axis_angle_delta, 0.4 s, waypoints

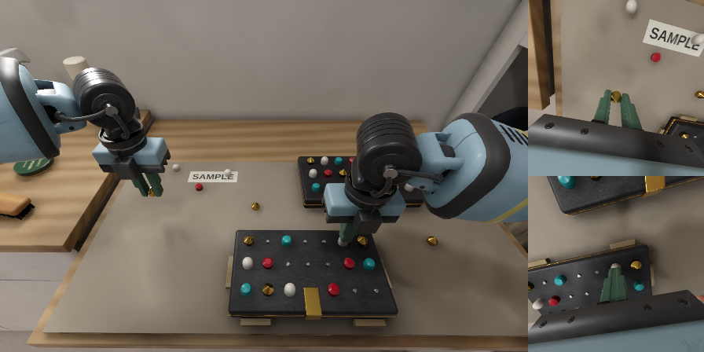R 420 -155 74, 0 0 -100, 1 -100 0, 0. L 516 237 93, 0 0 -100, -1 -100 0, 18. Base. Head 0 46. Camera 182 0 478, 70 0 -72, 0 -100 0

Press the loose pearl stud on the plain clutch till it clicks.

right position: 0.5 -0.9 0.7; rotation: -0.02 1.00 0.02 0.3; gripper: 0.0
left position: -0.8 -2.0 -0.1; gripper: 0.0
base: 0.0 0.0 0.0
